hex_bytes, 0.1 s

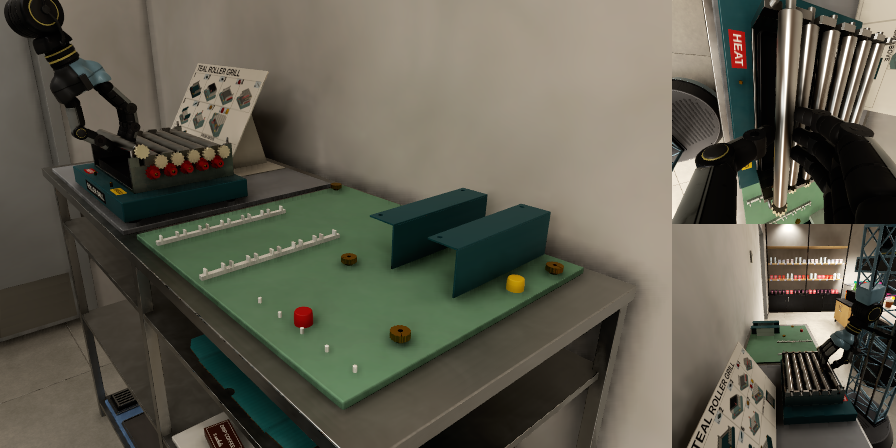R -492 228 1150, 34 91 23, 71 -41 58, 20, tips 0 -23 176, 30 20 178, 0 20 178, -30 21 178. Base. Camera 384, 0 36 93, 100 0 0

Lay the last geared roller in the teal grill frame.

7FF7DA83574680C80BF7C800800800800800800800800800800800800800800800
